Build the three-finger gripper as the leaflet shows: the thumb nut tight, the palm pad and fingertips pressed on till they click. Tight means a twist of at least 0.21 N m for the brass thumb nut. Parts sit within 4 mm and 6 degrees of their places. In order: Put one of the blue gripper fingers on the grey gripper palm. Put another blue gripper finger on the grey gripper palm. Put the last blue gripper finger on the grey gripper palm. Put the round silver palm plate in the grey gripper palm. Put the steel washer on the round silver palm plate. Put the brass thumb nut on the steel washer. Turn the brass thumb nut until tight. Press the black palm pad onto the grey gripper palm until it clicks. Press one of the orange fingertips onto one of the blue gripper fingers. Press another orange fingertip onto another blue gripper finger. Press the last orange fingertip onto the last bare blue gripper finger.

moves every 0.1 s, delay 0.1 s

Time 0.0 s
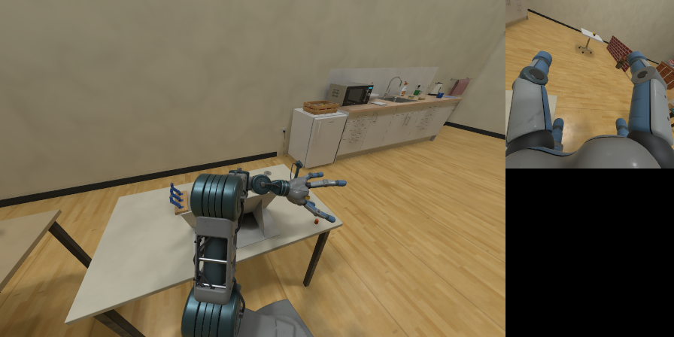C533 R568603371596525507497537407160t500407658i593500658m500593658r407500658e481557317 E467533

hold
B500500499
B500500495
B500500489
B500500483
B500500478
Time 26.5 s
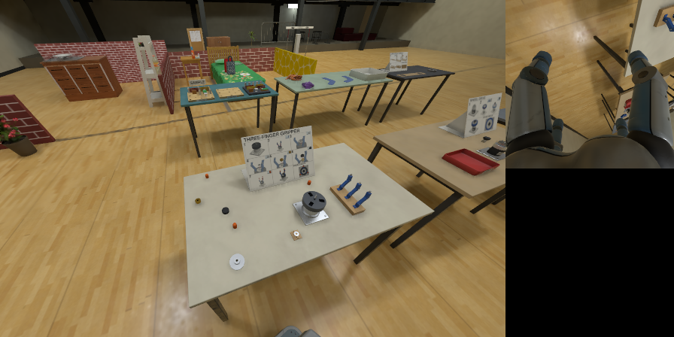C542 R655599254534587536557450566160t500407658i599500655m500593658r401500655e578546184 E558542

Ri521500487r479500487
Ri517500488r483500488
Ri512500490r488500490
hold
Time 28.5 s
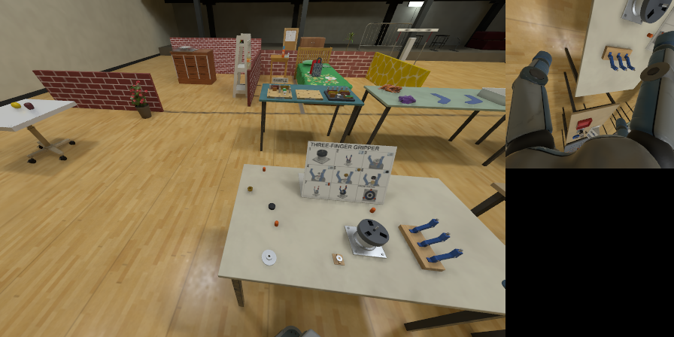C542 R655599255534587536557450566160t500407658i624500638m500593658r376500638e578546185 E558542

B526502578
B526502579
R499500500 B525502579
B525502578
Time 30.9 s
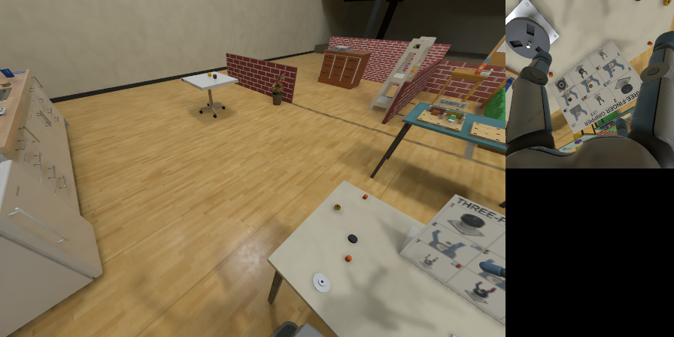C542 R650599277528587541546450574160t500407658i624500638m500593658r376500638e584546197 E549542

E372508
E354508
E346509
E347509
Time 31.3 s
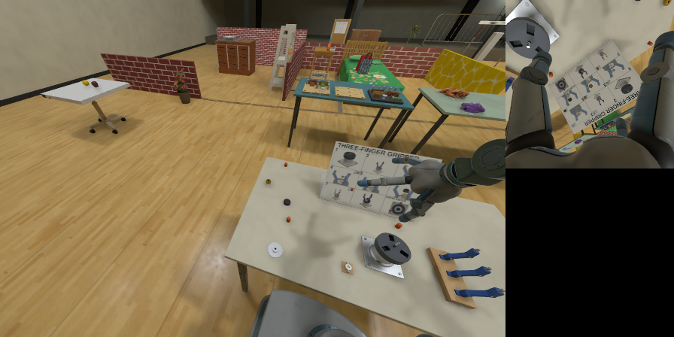C544 R596598355500587550497450587160t500407658i624500638m500593658r376500638e587545251 E515544

E358508
E378507
E405505
E439503
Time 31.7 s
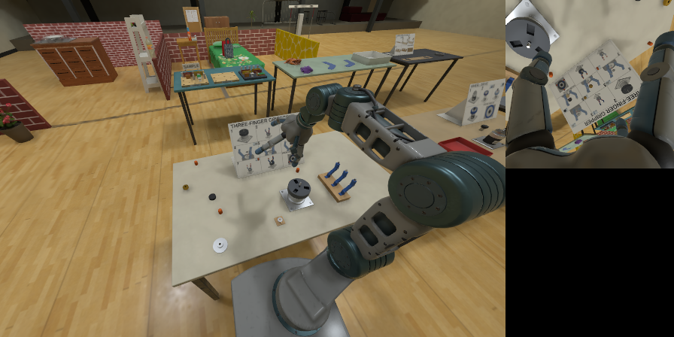C546 R514598388473587542451450571160t500407658i624500638m500593658r376500638e562544295 E483546

hold
hold
hold
hold
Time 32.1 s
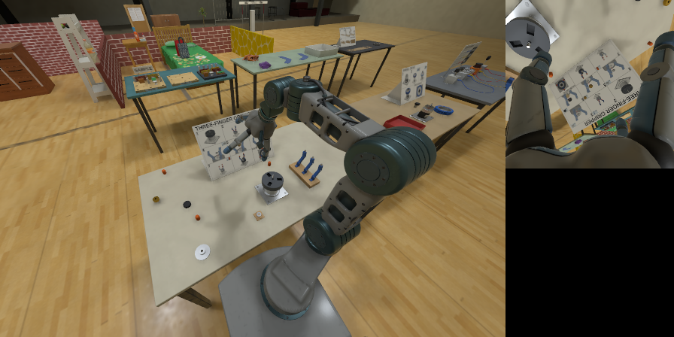C546 R497598389469587539443450566160t500407658i624500638m500593658r376500638e555544302 E476547

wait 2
R502500500t500501500m500499500
R510500501500501499500t500512500m500488500
R521500502500501498500
R532501504500502497500t500511500m500489500
R540502504500503495500t500511499m500490499
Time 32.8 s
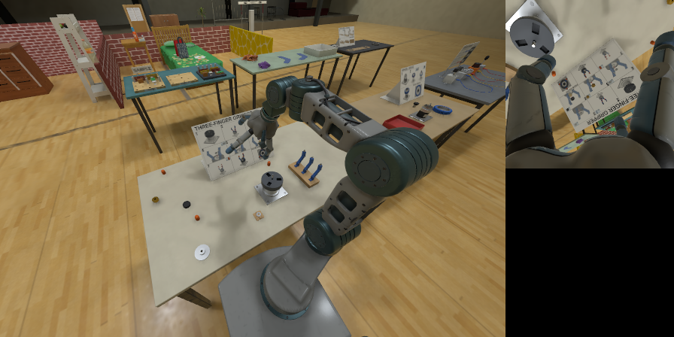C546 R503598389471587539443451566146t500418658i624500638m500583658r376500638e556544300 E476547

R544503505501504494500t500511500m500489500
R545504505503504493500t500511500m500489500
R547505505504504493500t500512500m500489500
R547505504504505493500t500511500m500489500
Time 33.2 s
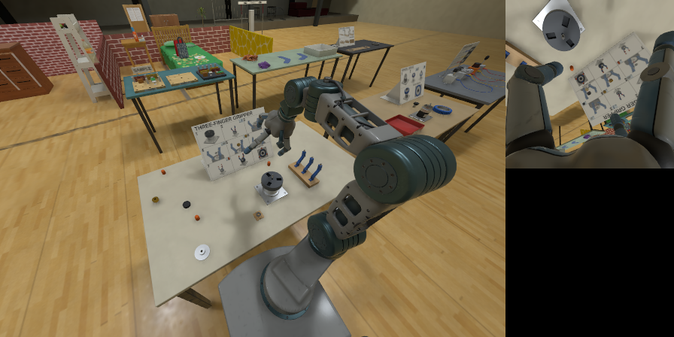C546 R521599392481588543442454568121t500431658i624500638m500571658r376500638e559544295 E476547

R546506505504505494500t500511500m500489500
R545508505504505494500t500512500m500489500
R546509505504505494500t500512500m500489500
R546509505502505495500t500512500m500488500
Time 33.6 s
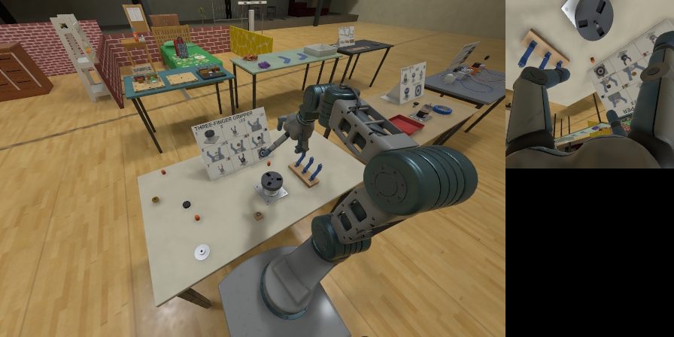C546 R541602394491587549443455569093t500446658i624500638m500558658r376500638e560544290 E476547

R546511505500505496500t500512500m500488500
R545513506498504497500t500512500m500488500
R544515505495503498500t500513500m500487500
R544517506491504499500t500513500m500487500e509501524
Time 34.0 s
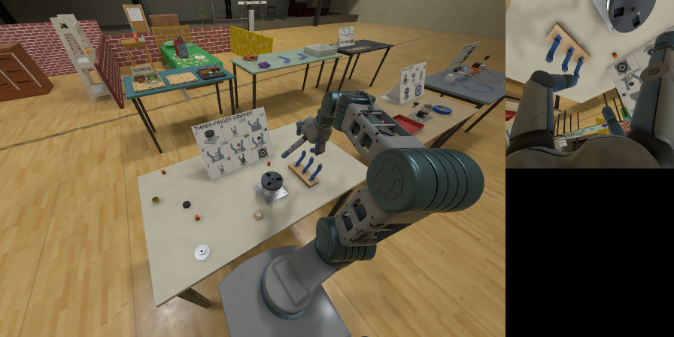C546 R561607396498588548445459573064t500461658i624500638m500544658r376500638e561544294 E476547

R542520506488504499500t500512500m500487500
R540523506484503499500t500506500m500487500
R535528506480503500500t500502499m500497499
R530533507478503500500t500508497i499500501m500490496r501500501
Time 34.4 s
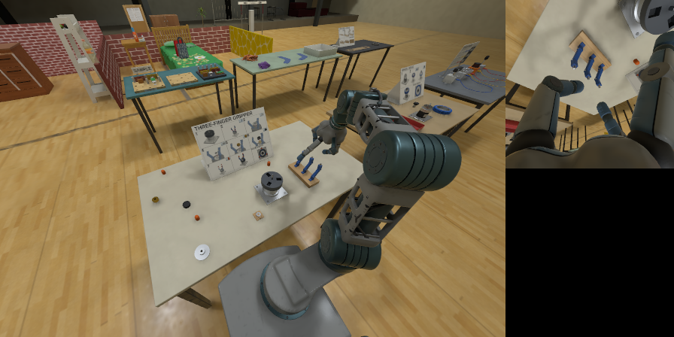C546 R579616398501596529448475582037t500473658i624500638m500529658r376500638e566547311 E476547

R521534505479502500500t500502500i500500499m500496500r500500499
R511531503482502500500t500506498i499500501m500489496r501500501
R504525502489501500500t500510495i495500504m500481492r505500504
R501518501t500498501i501500499m500501501r499500499
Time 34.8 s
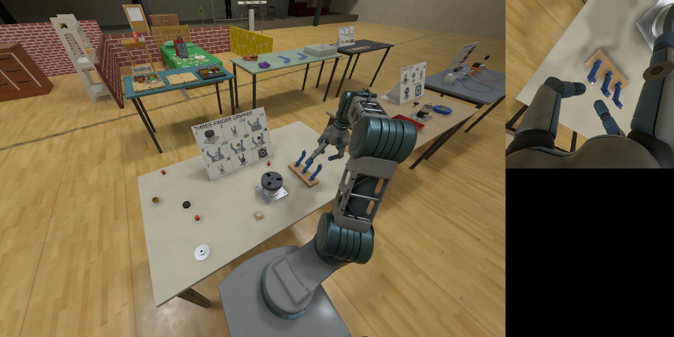C547 R586630399500600501450499587023t500479656i623500639m500521655r377500639e568554330 E476547

R500509500
hold
hold
hold
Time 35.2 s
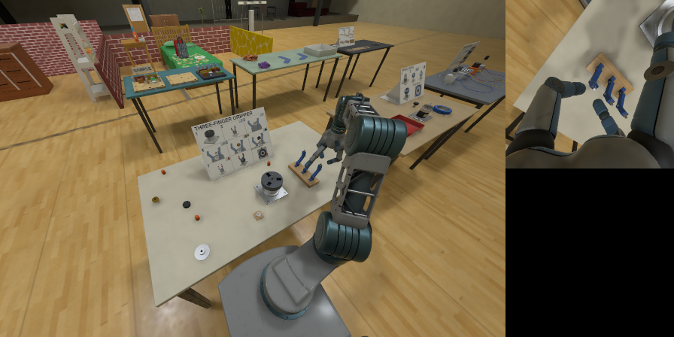C546 R587634399500600500450500587028t500476657i624500638m500523657r376500638e568554330 E476547

R496502502
R493504504500499500500
R494509504
R498513502
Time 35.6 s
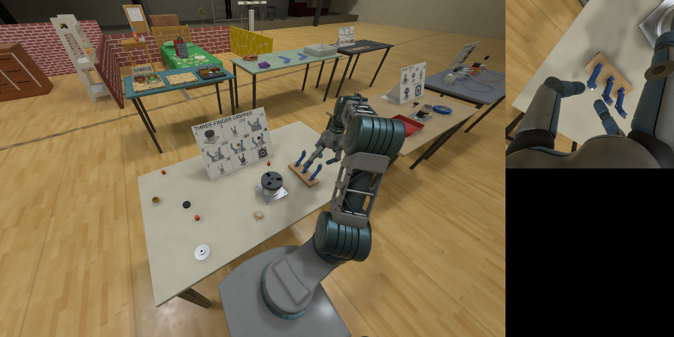C546 R585635400500600500450500586029t500476657i624500638m500524657r376500638e567554332 E476547

R500516500
R500517500
R500519499
R500520500
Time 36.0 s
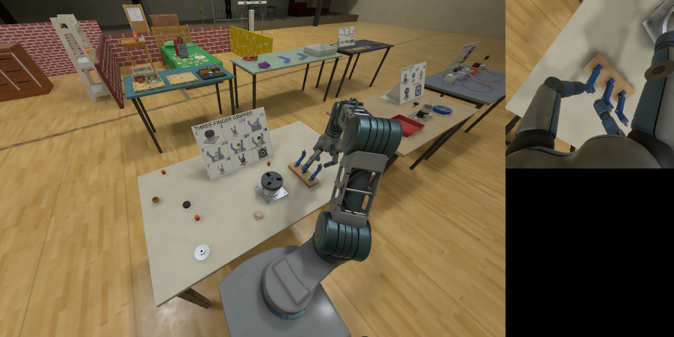C546 R585642400500600500450500586029t500476657i624500638m500524657r376500638e568556333 E476547

R500516500
R500511500
R500505500
R500502500
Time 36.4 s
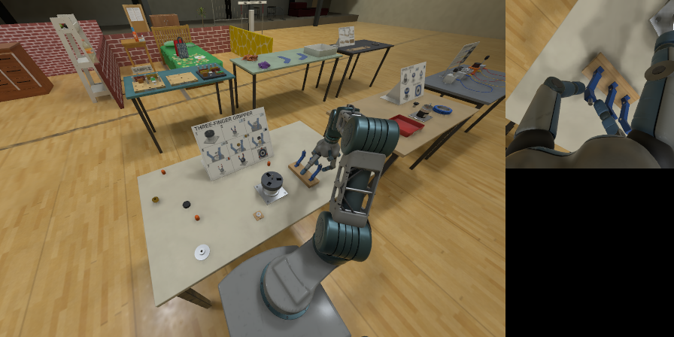C546 R585648400500600500450500586029t500476657i624500638m500524657r376500638e568557335 E476547

R500501500
Rt500505500m500496500
hold
Rt500505500m500496500
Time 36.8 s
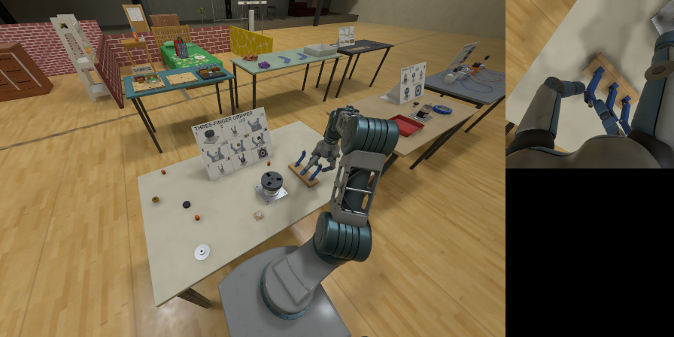C546 R585648400500600500450500586026t500478658i624500638m500522657r376500638e568557335 E476547

Rt500505500m500496500
Rt500505500m500496500
Rt500505500m500496500
Rt500505500m500496500
